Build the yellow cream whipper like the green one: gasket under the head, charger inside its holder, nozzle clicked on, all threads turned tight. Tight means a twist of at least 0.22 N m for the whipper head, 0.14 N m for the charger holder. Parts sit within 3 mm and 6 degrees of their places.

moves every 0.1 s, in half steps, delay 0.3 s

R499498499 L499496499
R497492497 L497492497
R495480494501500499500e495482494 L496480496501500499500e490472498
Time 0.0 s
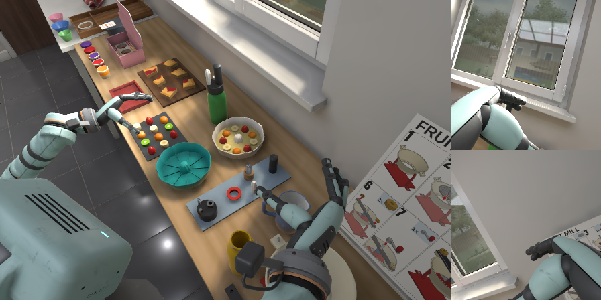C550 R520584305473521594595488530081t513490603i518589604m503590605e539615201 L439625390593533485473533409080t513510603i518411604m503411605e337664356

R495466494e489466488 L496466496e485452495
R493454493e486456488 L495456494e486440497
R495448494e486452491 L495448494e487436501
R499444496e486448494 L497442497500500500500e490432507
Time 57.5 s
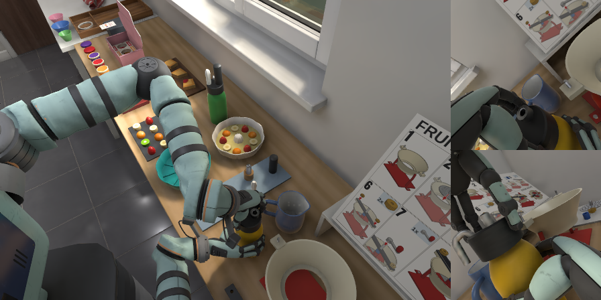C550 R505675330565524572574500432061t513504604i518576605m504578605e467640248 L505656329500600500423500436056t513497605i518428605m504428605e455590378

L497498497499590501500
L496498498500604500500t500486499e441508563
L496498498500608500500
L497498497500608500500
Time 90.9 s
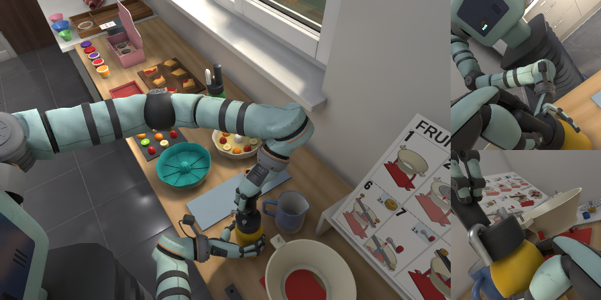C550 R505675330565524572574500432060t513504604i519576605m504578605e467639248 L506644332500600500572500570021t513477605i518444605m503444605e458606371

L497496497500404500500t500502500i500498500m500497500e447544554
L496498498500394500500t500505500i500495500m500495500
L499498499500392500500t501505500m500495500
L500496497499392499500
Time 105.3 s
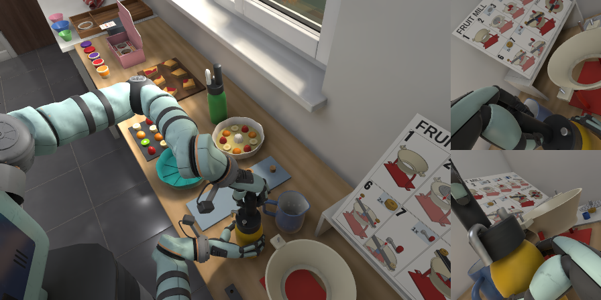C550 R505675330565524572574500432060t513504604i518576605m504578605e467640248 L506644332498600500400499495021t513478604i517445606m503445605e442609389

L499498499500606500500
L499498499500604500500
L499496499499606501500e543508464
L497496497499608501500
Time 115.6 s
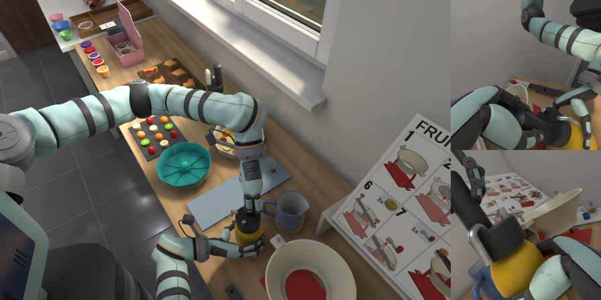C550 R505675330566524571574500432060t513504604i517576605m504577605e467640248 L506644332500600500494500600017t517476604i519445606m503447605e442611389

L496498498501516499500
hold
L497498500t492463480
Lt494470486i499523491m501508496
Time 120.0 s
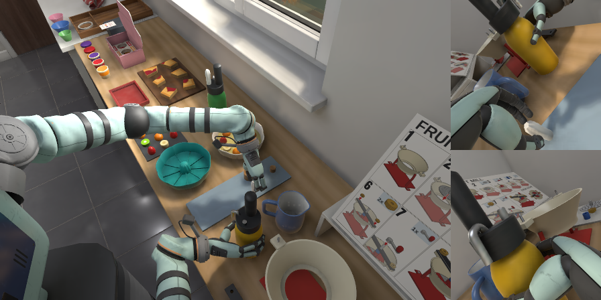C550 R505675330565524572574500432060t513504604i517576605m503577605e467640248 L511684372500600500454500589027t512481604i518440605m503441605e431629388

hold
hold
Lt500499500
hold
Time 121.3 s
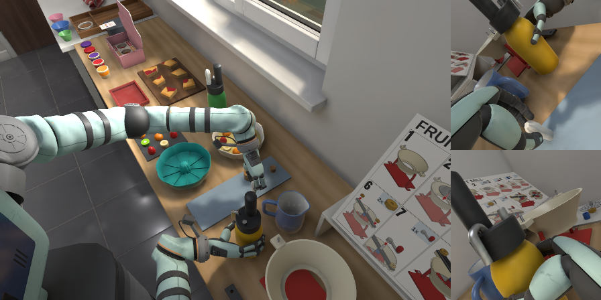C550 R505675330565524572574500432060t513504604i517576605m503577605e467640248 L511684372500600500454500589018t513476604i518445605m503446605e431629388

Lt499500500i499500500m500501500
Lt500492498i500504499m500502499
Lt501484494i499509496m501504497
Lt502478491i499513494m501507496
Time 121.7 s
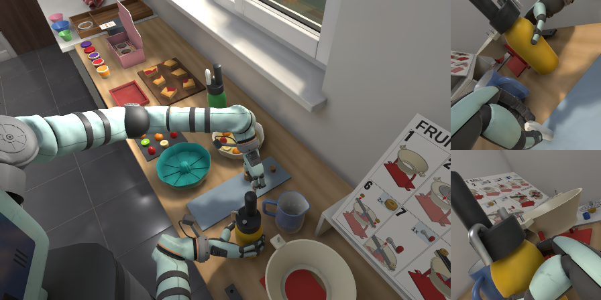C550 R505675330565524572574500432060t513504604i517576605m503577605e467640248 L511684372500600500454500589012t513475605i518449605m503451606e431629388

L497492497t502480492i499512495
L497472497i500513495m500508496
Rt502541490 L499448499
L499428499500496500500
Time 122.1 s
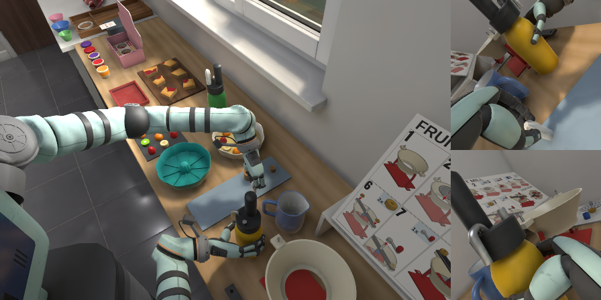C550 R505675330565524572574500433060t513504604i517576605m503577605e467640248 L511684372500600500454500589009t513472604i517450605m504451605e431629388

L497412497500492500500
L497400494500490500500
L498396491500488500500
L495398480499486501500
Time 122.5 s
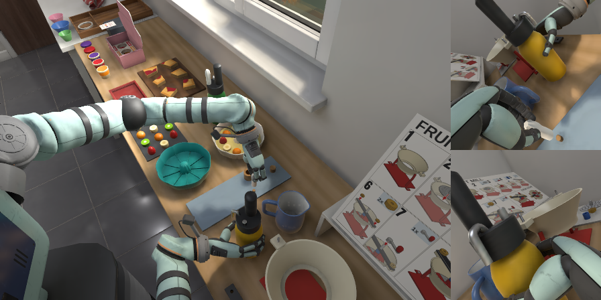C550 R505675330565524572574500432060t513504604i517576605m503577605e467640248 L511672372501600500452500588009t513472604i519450605m503451605e430625392

L493402466499484501500
L489412447500482500500
L487420433500482500500
L485428424500484500500
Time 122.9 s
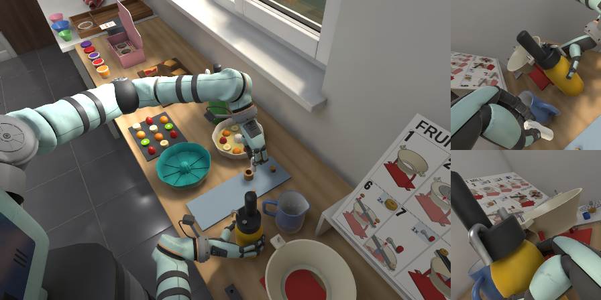C550 R505675330565524572574500433060t513504604i517576605m503577605e467640248 L510650369500600500444500583009t513472604i519450605m503451605e428615397

L485434419499482501500
L486436417497482500500
L485436416499484499500
L484434417500482500500
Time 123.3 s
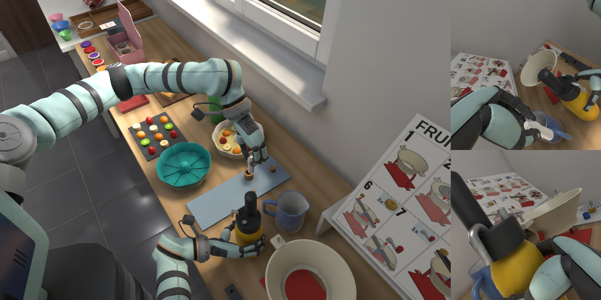C550 R505675330565524572574500432060t513504604i517576605m503577605e467640248 L507633354500600501433500574009t513472604i519450605m503451605e428606400

L484442417499482501500
L485476419499478501500
L487516427499476501500
L491556454497480500500
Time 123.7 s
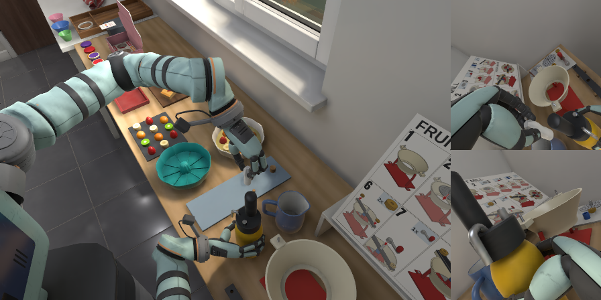C550 R505675330565524572574500432060t513504604i517576605m503577605e467640248 L505621338501600501424500565009t513472604i519450605m503451605e433597398

L495582483499484499500e499556493
L497578497500490500500t502484494i498511496m501507497e493558495
L496558498500494500500t502487496i498509497m501506498
L497532497
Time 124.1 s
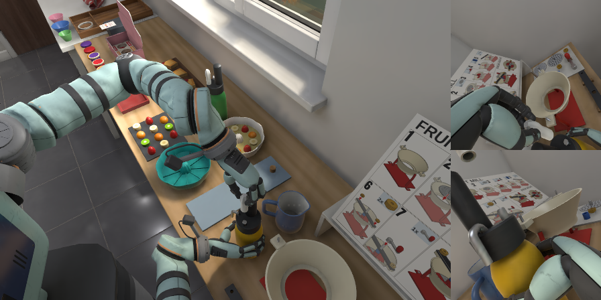C550 R505675330565524572574500432060t513504604i517576605m503577605e467640248 L502627324500600500414500551009t513472604i519450605m503451605e439596394

Lt501487496i499510497
hold
hold
L499496501
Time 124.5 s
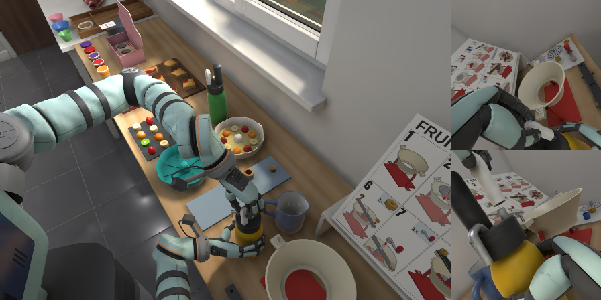C550 R505675330565525572574500433060t513504604i517576605m503577605e467639248 L502638323500600500412500547010t514473604i517449605m504451605e438605393

L499498501
L499498501
L499500501501500499500
L499506499
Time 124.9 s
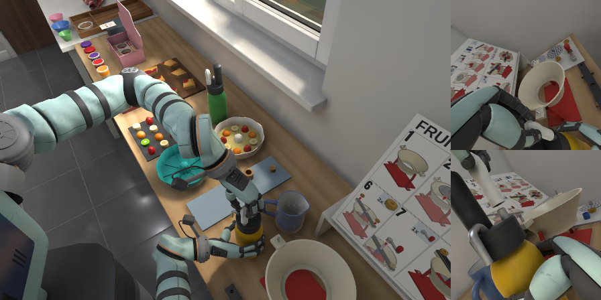C550 R505675330565524572574500432060t513504604i517576605m503577605e467639248 L502638324500600500412500547010t513473604i517450605m504451605e438606393

L497510497
L499512499
L499512499500498500500
L497510497500484500500t501484494i500510496m500506497
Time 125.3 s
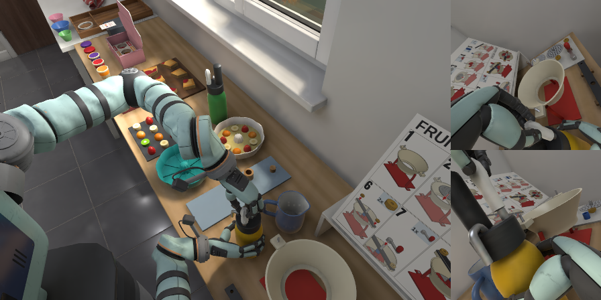C550 R505675330565524572574500433060t513504604i517576605m503577605e467639248 L502639324501600501412500547010t513473604i517450605m504451605e438606393

L497508497500478500500t501482493i500512495
L497506497501510501500t502480492i499513495m500507497
L496506498501544501500
L496504498500522500500
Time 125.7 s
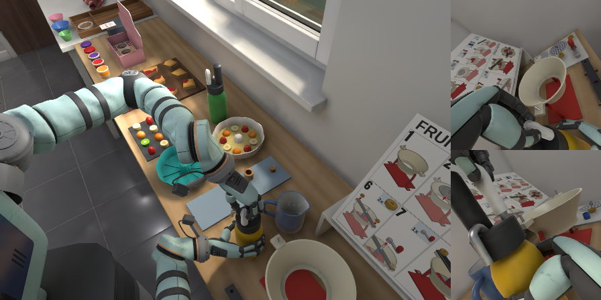C550 R505675330565524572574500433060t512504604i517576605m503577605e467639248 L502641324501600500409501541009t513473604i518450605m503452605e438607393

L499502499500488500500i500513495
L497502497500484500500
hold
hold
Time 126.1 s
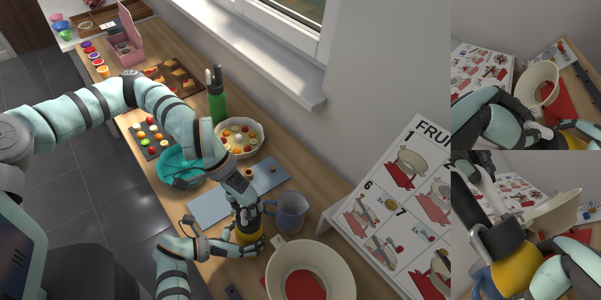C550 R505675330565524572574500433060t512504604i517576605m503577605e467639248 L502641324501600501414500552009t513472604i517450605m503452605e437607394

Lt501485495i499510496m501506497
Lt500495499i499503499m500502499
Lt500501500i500499500m500499500
Lt500501500i500499500m500499500
Lt500501500i500498500m500498500
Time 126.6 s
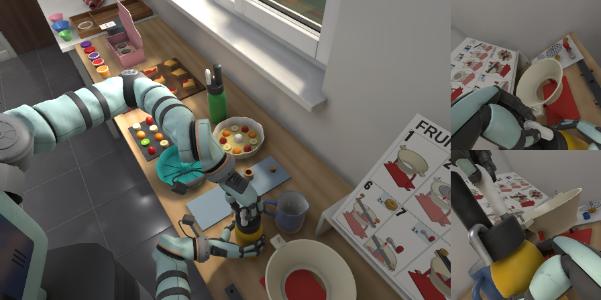C550 R505675330565524572574500433060t512504604i517576605m503577605e467639248 L502641324501600501412501548009t513473604i518450605m503451605e437607393

L499502499t500502500i500498500m500497500
Lt500505500i500495500m500493500
Lt500505500i500495500m500493500
Lt500503500m500495500
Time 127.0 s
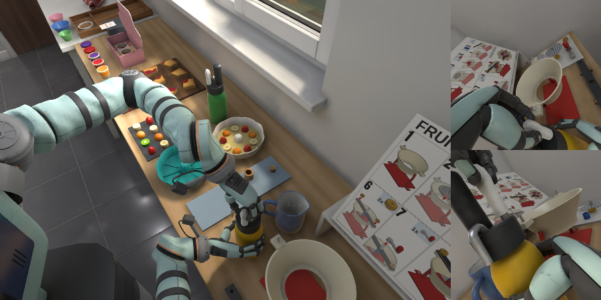C550 R505675330565524572574500433060t513504604i517576605m503577605e467639248 L502642324501600501412500547014t513475604i518448605m503449605e437607393

Li500499500m500498500
L497494497t500499500
L497482497
L497470497
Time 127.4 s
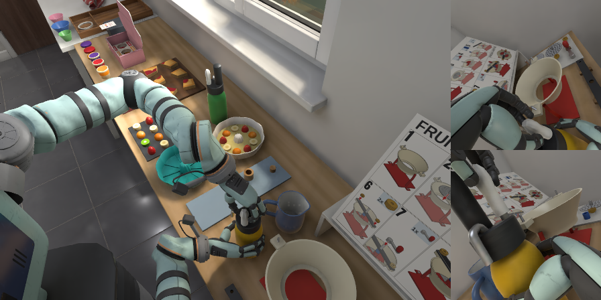C550 R505675330565524572574500433060t513504604i517576605m503577605e467639248 L502642324501600501412500547024t513479604i518443605m503442605e437608393

L497466497499498501500
L496468498
L497480500
L499490499
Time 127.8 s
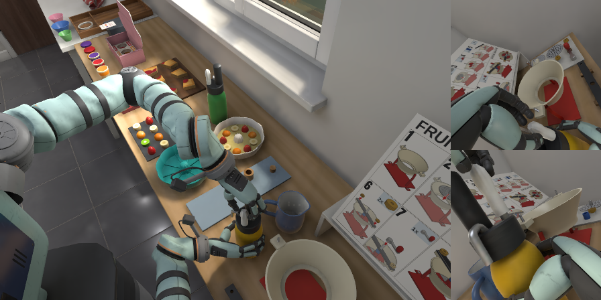C550 R505675330565524572574500433060t513504604i517576605m503577605e467639248 L502638324501600500412500547023t513478604i518443605m503442605e437606394

hold
hold
L497498497
hold
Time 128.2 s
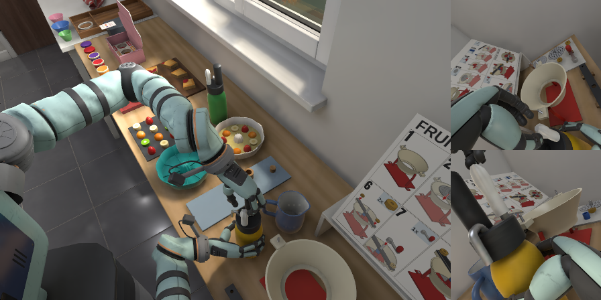C550 R505675330565524572574500432060t513504604i517576605m503577605e467639248 L502635324500600500412500547023t513478604i518443605m503442605e438603394

L497498497
L497500497
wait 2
L497496497
hold
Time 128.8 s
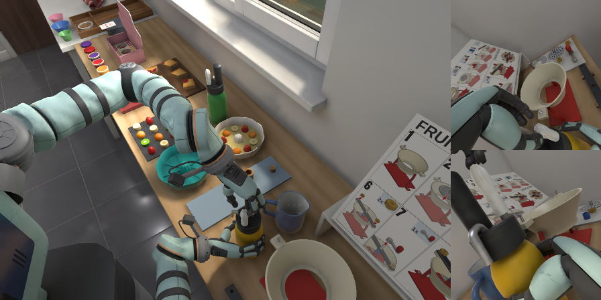C550 R505675330565524572574500432060t513504604i517576605m503577605e467639248 L502635324500600500412500547023t513478604i518443605m503442605e438603394

Lt500496500i500504500m501505500
hold
Lt500496500i500504500m500505500
Lt500497500i500504500m500505500
Lt500497500i500504500m500505500
Lt500497500i500505500m500505500
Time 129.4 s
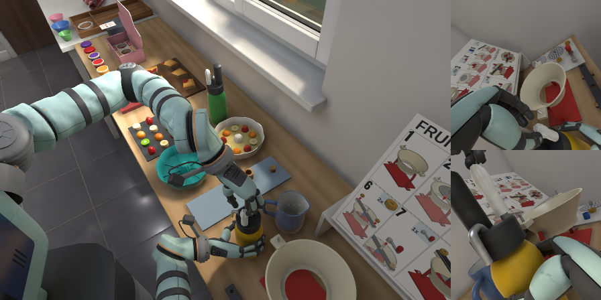C550 R505675330565524572574500433060t513504604i517576605m503577605e467639248 L501635324500600500412500547019t513477604i518445605m503445605e438603394

Lt500497500i500505500m500505500
Lt500496500i500505500m500505500
Li500505500m500505500
Lt500496500i500505500m500504500
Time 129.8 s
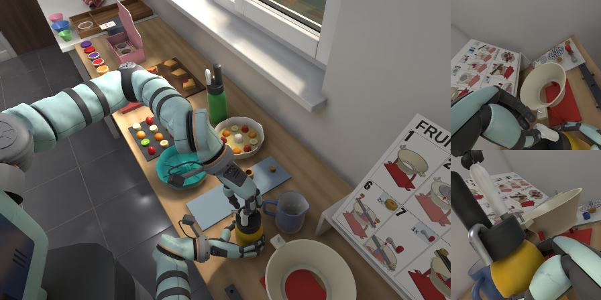C550 R505675330565524572574500433060t513504604i517576605m503577605e467639248 L501635324500600500412500547010t513473604i518450605m503451605e438603394

Lt500496500
Lt500496501
Lt500496500
Lt501490496i499508497m500504498
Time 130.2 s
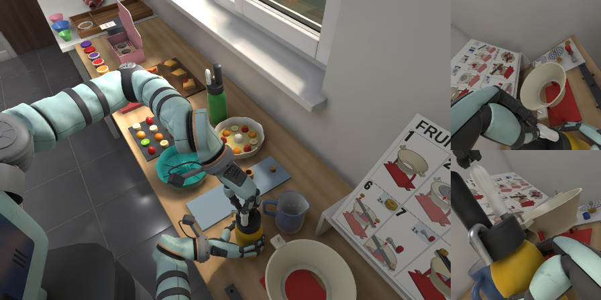C550 R505675330565524572574500433060t513504604i517576605m503577605e467639248 L501635324500600500412500547000t513468604i518456606m503457605e438603394

Lt501484493i498512495m500505497
Lt501487494i498510495
Lt501490497i499508497m501502499
L500500497t501499499i500502499m501500500
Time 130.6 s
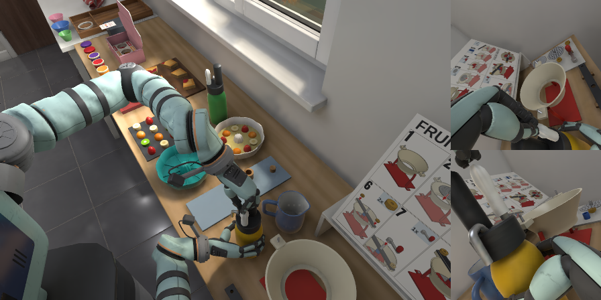C550 R505675330565524572574500433060t513504604i517576605m503577605e467639248 L501635324500600500412500547000t513465605i518457606m503459605e438603394

L503506497
L503510497t500500499i500502499m499500500
L500510497t500497499
L500510497t501492497i500505498m500503499
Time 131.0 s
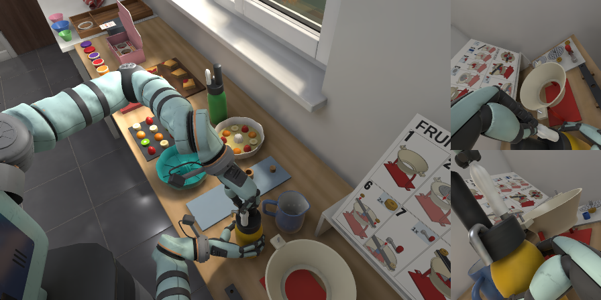C550 R505675330565524572574500433060t513504604i517576605m503577605e467639248 L502636324500600500412500547000t512465604i518458605m504459605e438603394

L499514499t501493498
L499518499
L499522499m500502500
Rt503541490i500471497m499484499 L499524499t502492498
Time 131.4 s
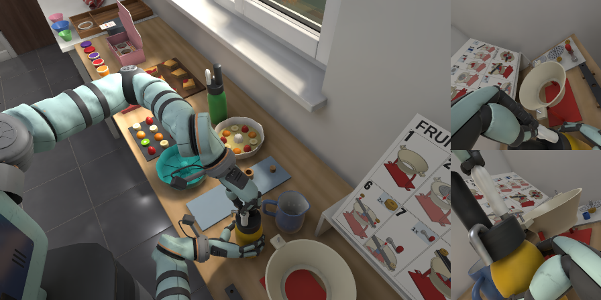C550 R505675330565524572574500432060t512504604i517576605m503577605e467639248 L502637324500600500412501547000t512466604i518460605m503460604e438604394

hold
hold
hold
L500502500
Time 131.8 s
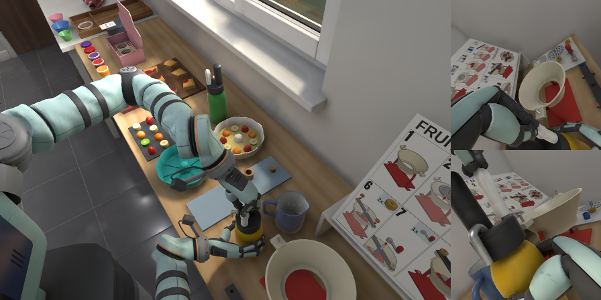C550 R505675330565524572574500433060t513504604i517576605m503578605e467639248 L502639324501600500412501547000t512465604i519460605m503462604e438605393

L500492500
L500490500
Lt501496499i499500500m500498500
hold
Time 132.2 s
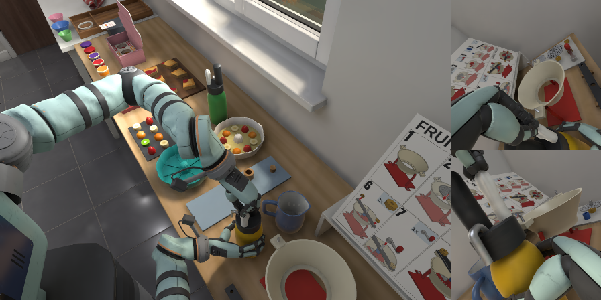C550 R505675330565524572574500433060t513504604i518576605m502577605e467639248 L502639324500600500412500547000t512465604i519460605m503461605e438605393

Lt501495499i499501500
Lt502491497i499504498m501501499
Lt502490497i499506498m501502499
Lt502488495i499508496m501503498
L497498497t502487495i499509496m500504498
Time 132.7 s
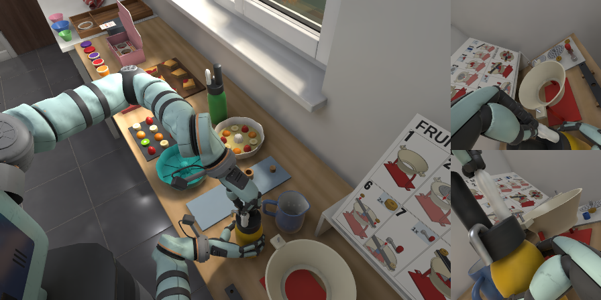C550 R505675330565525572574500433060t513504604i518576605m502577605e467639248 L502638324500600500412500547000t512466604i518459605m503460605e438605394

Lt502491496i499506497m500501498
Lt501503499i500495500m499493500
Lt501515501i500485501m500489500
Lt501518501i501482501m500485501
L499500496i500487500m500487501
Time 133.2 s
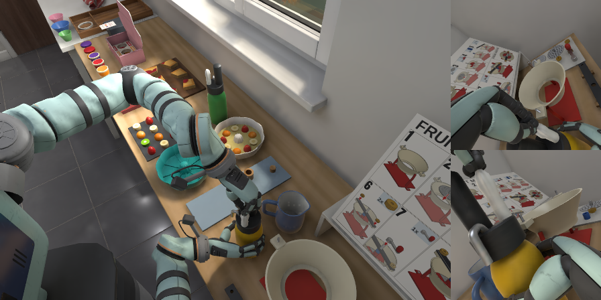C550 R505675330565524572574500433060t513504604i518576605m502577605e467639248 L502638324500600500412500547000t512463604i518459605m504459605e438605394

L496506496t500507500
L497512497
L497516497i499500500m500499500
L497516497
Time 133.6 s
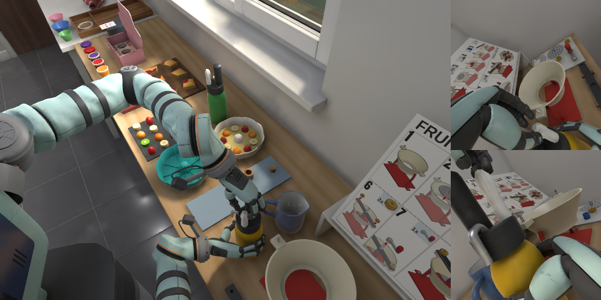C550 R505675330565524572574500433060t513504604i518576605m502577605e467639248 L502638324500600500412500547022t512478604i519443606m503445605e438605394

L497514497
L499508499
L500502497
hold
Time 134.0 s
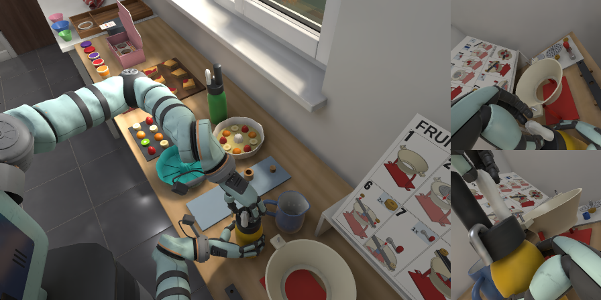C550 R505675330565524572574500433060t513504604i518576605m502577605e467639248 L502642324500600500412500547027t512480604i518441605m503441605e437607393

hold
hold
Rm501484498
hold
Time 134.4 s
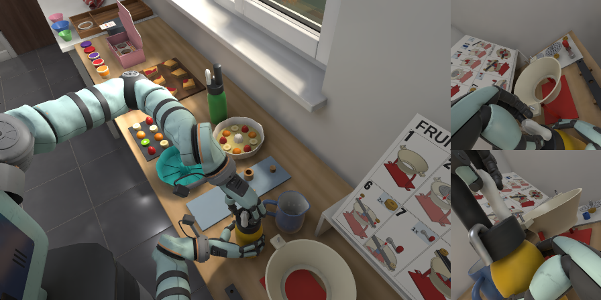C550 R505675330565524572574500433060t513504604i518576605m502577605e467639248 L502644324500600500412500547027t512481604i517441605m503441605e437608393

L499496499
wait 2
Li500501500m500501500
Lt500495500i500505500m500505500
hold
Li500505500m500505500
Lt500496500i500505500m500505500
Li500505500m500505500
Lt500497500i500501500m500506500
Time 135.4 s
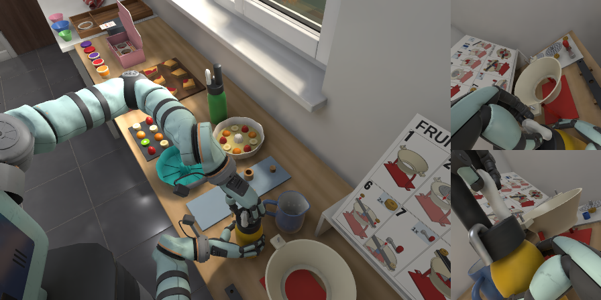C550 R505675330565525572574500433060t513504604i518576605m503577605e467639248 L502643324500600500412500547019t513477604i517446605m503445605e437608393

Lt500501500i500502499m500501499
Lt500498499i500503499
L497496497
L497494497
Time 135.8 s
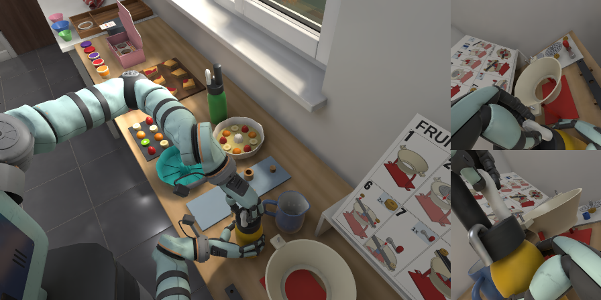C550 R505675330565524572574500432060t513504604i518576605m503577605e467639248 L502643324500600500412500547013t513475605i517448606m503450606e437608393

L499492499
L499490499
hold
L497494497m500501500
hold
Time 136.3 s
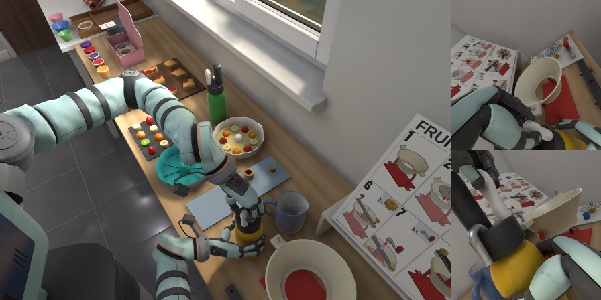C550 R505675330565525571574500432060t513504604i518576605m503577605e467639248 L502643324500600500412500547013t513475604i518449606m503449605e437608393

hold
Rt503539491i499473497m500485498
Rt501520499i499487500m500493500 Lt500499500i500501500
Rt500499500i500500501m500500501 Lt500501500i500499500m500499500
Ri500501500m500501500
Rt500499500i500501500m500501500 Lt500502500i500498500m500498500
Rt500499500i500501500m500502500 Lt500503500i500498500m500497500
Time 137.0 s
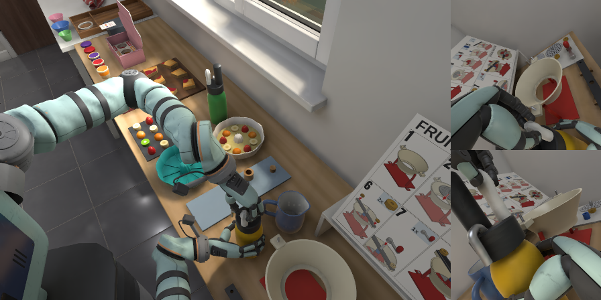C550 R505675330565525571574500432061t513504604i518577605m504578606e467639248 L502642324500600500412500547013t513475604i518449606m503449605e437607393

Rt500498500i500502500m500503500 Lt500504500i500496500m500496500
Rt500490499i500508499m500509499 Lt500505500i500493500m500493500
Rt500487499i500510499m500509500 Lt500503500i500494500
Rt500490499i500507499m500507500
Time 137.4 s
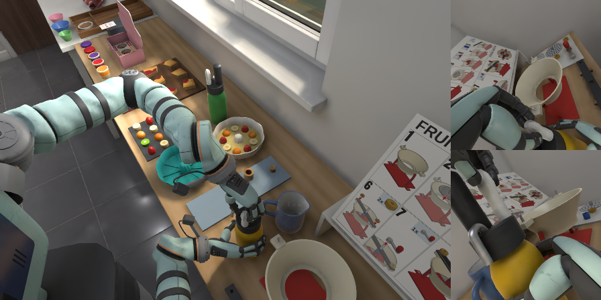C550 R505675330565525572574500432066t513501604i518580605m504580606e467639248 L502642324500600500412500547018t512477604i518446606m503446605e437607393

Li500499500
hold
Rt500501500
hold
L497494497
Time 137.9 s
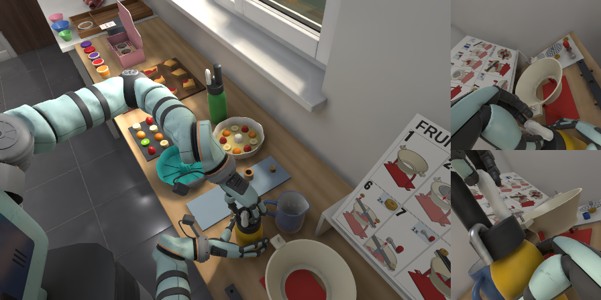C550 R505675330565524572574500433081t512489603i518589604m503589606e467639248 L502642324500600500412500547028t512481604i518440606m503440605e437607393

R497496497 L497484497
L499470499
L500456497
L499444496
L497456497
L497480497
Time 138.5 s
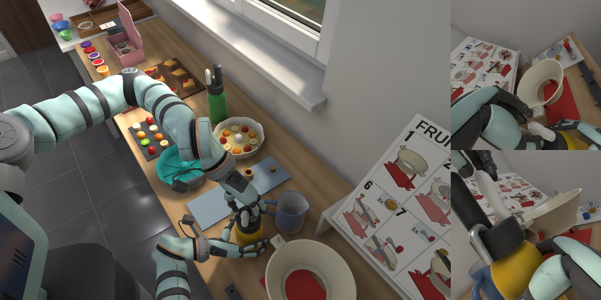C550 R505675330565524572574500433081t512490603i518589604m503590606e467639248 L502639324500600500412500547028t512481604i518440606m503440605e438605394

hold
L499496499
hold
hold
